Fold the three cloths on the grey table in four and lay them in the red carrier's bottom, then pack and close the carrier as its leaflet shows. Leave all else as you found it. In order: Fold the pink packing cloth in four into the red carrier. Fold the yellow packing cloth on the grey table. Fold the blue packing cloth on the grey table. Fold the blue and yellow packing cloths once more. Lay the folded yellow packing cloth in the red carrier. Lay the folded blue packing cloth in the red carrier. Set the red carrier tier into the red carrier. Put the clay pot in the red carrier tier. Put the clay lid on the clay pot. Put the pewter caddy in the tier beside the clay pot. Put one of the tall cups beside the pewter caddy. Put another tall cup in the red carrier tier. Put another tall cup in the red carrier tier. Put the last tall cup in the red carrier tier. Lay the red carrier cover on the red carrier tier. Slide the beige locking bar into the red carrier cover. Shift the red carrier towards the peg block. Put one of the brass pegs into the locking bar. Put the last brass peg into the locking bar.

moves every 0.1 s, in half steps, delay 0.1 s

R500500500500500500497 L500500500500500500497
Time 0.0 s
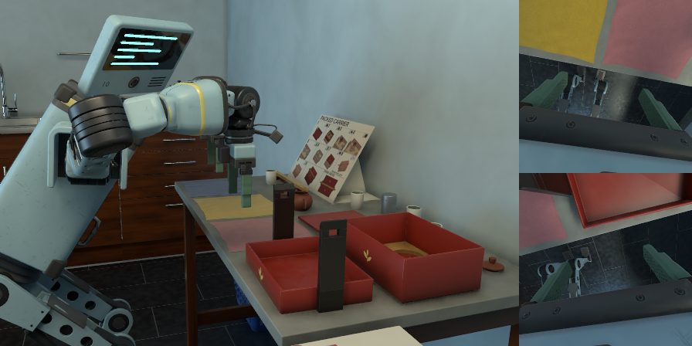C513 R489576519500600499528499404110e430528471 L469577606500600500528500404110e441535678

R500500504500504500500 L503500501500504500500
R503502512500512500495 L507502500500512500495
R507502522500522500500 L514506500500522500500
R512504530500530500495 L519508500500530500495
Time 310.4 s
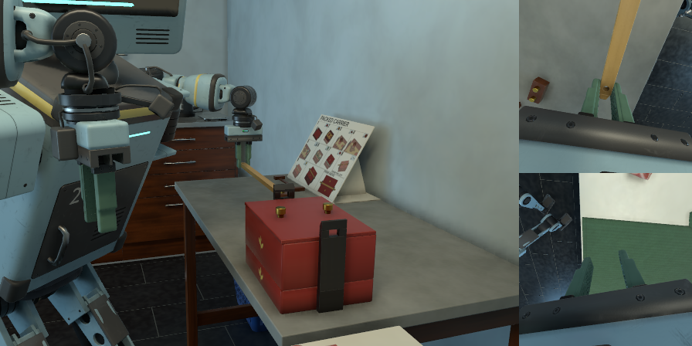C513 R451550397500600499559499419041e374492382 L489581631500600500404500471017e413518645

hold
hold
L503500501
hold
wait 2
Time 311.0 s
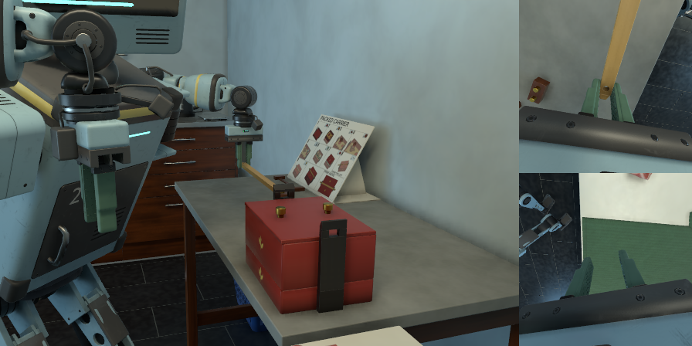C513 R451550397500600499559499419041e374492382 L490581631500600500404500471017e414518645

L501500497497502499500
L504500495
L506500491
L509500487500502500500
L509500487
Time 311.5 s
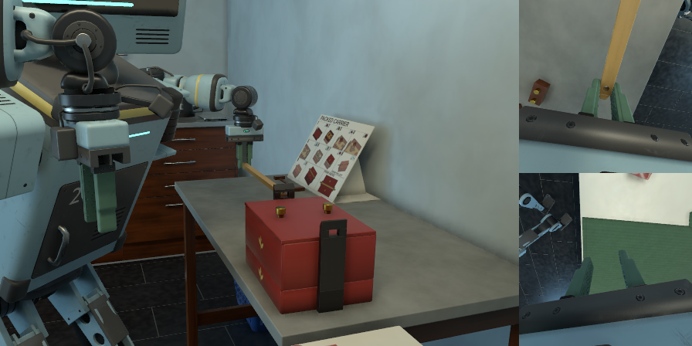C513 R451550397500600499559499419041e374492382 L490581630500600499404500472017e414518645

L509500487499502498500
L506500491497502499500
L506498494
hold
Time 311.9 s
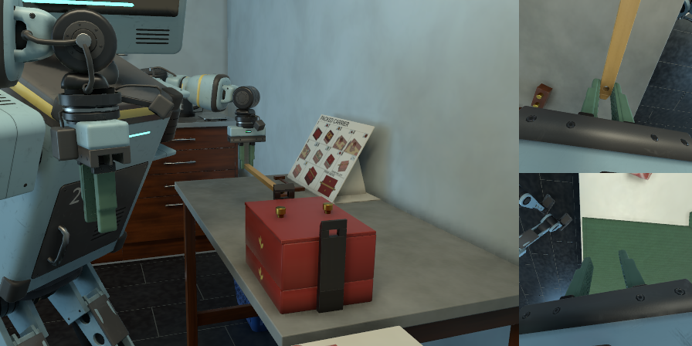C513 R451550397500600499559499419041e374492382 L492581627500600498403500474017e417518646

L501500497
hold
L500500500
hold
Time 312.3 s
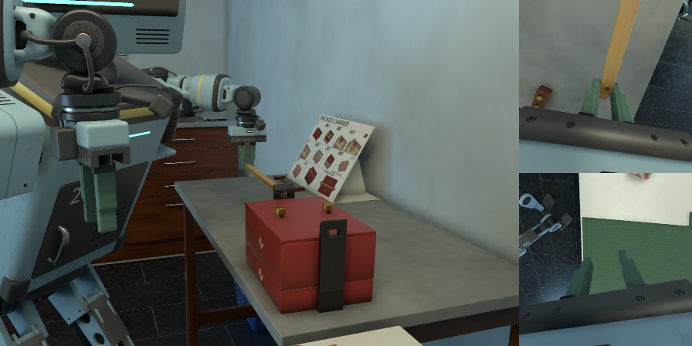C513 R451550397500600499559499419041e374492382 L492581627500600498403500474017e417518646

L501500497
L501500494
L502502492
L502502489
L503500486500500500500
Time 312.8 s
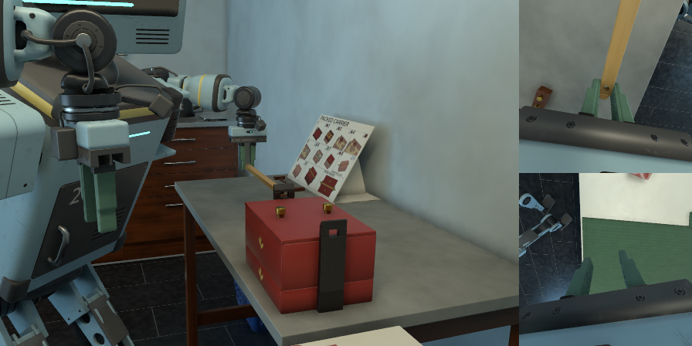C513 R451549397500600499559499419041e375492382 L492582626500600498404500474017e418518646

L504500481
L507500477
L507500477500502500500
L506500480
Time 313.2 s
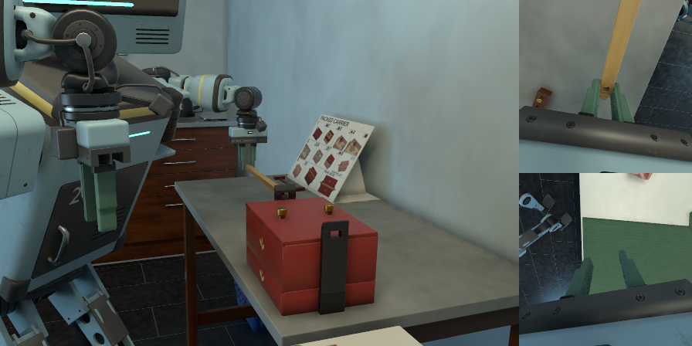C513 R451549397500600499559499419041e374492382 L493582623500600499404500474017e420518646

L504500481
L506500480
L505500478
L507498477e512508504
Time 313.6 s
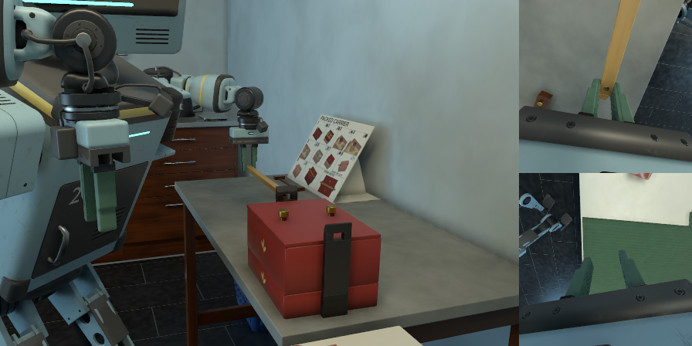C513 R451549397500600499559499419041e374492382 L494582621500600499403500474017e421518647

L507498474
L508500471
L508500471
L508500471
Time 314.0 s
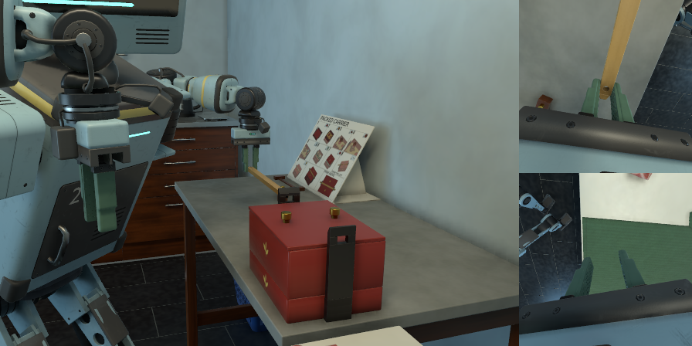C513 R451549397500600499559499419041e374492382 L495582617500600499404500474017e424519647

L508500471
L508500471
L506500472
L506500475
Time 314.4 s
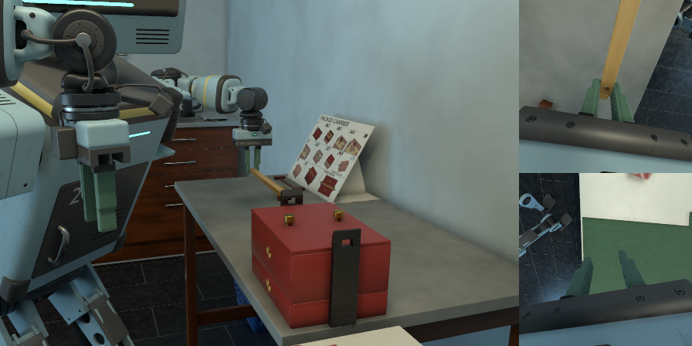C513 R451549397500600499559499419041e374492382 L496582612500600500404500474017e428519648

L504500481
hold
L502498492
hold
hold
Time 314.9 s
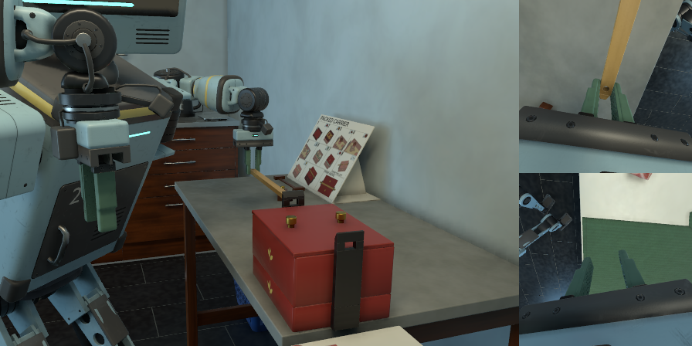C513 R451549397500600499559499419041e374492382 L497582610500600500404500474017e430519648

L501500497
L499500503
L498500508
L498498511
hold
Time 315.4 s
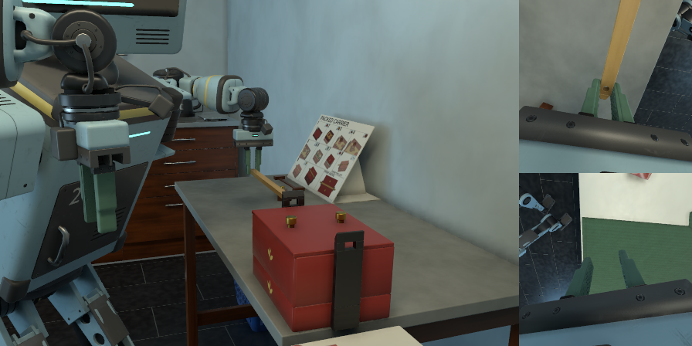C513 R451550396500600499559499419041e374492382 L497582610500600499403500474017e429519648

hold
L500500500
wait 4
L499500498500498500500
hold
